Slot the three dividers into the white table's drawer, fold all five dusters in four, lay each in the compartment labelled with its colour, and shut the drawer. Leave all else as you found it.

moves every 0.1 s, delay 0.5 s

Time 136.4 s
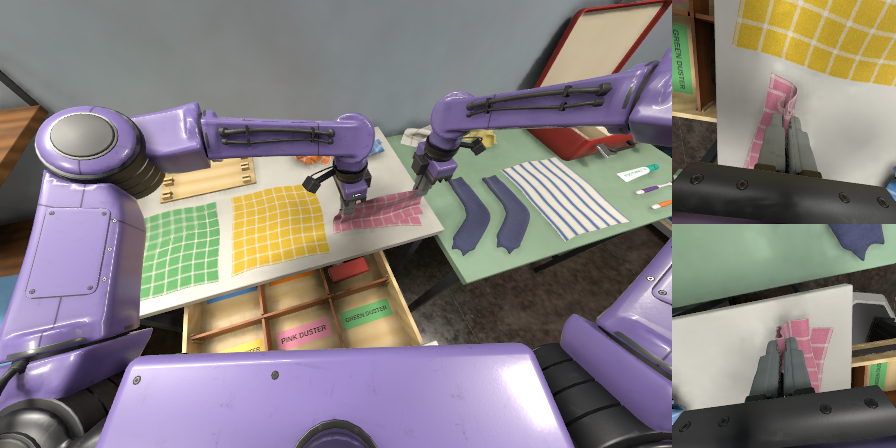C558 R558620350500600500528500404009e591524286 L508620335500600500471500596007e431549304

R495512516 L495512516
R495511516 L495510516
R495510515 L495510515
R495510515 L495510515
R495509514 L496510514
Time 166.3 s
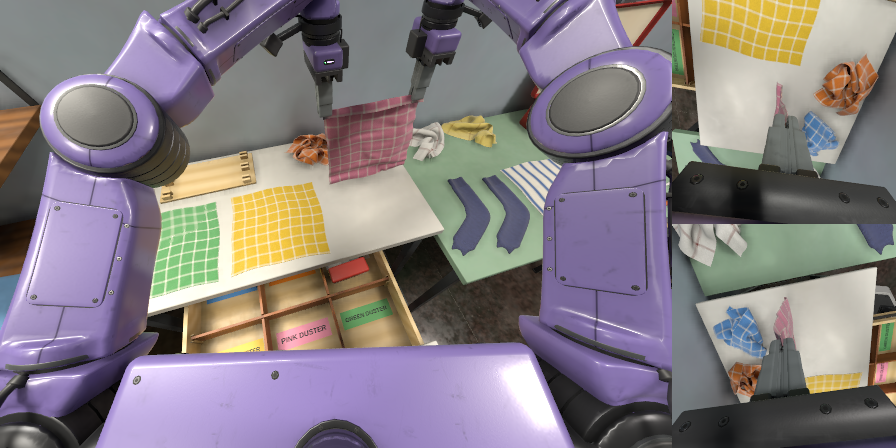C558 R548572381500600500528500404003e566533300 L495572365500600500471500596002e447538300

hold
hold
hold
hold
hold
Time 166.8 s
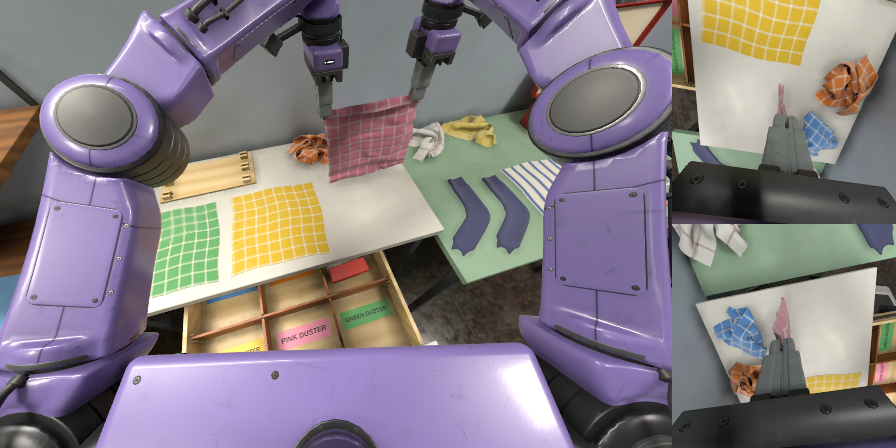C558 R548572381500600500528500404003e566533300 L495572365500600500471500596002e447538300

hold
hold
hold
hold
hold
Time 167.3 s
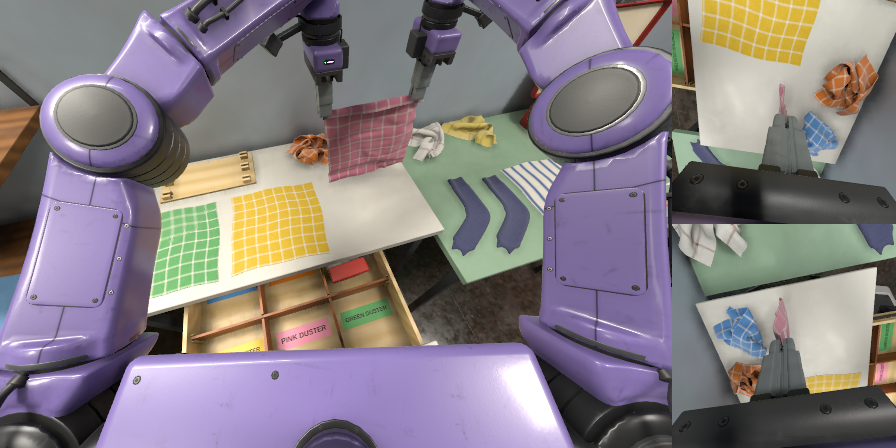C558 R548572381500600500528500404003e566533300 L495572365500600500471500596002e447538300

hold
hold
hold
hold
hold
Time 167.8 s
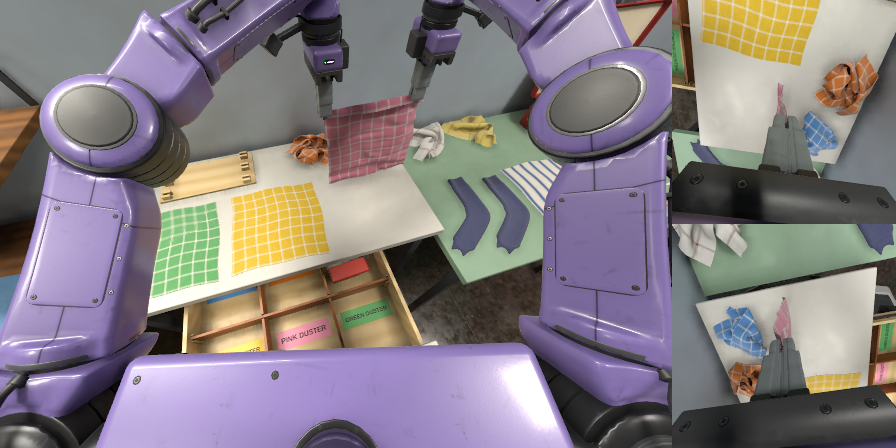C558 R548572381500600500528500404003e566533300 L495572365500600500471500596002e447538300

hold
hold
R497503509505500501500 L498502509505500502500
R495505517510500503500 L495505517510500503500e495504503
R493508524514500504500 L493508525514500505500e494504502
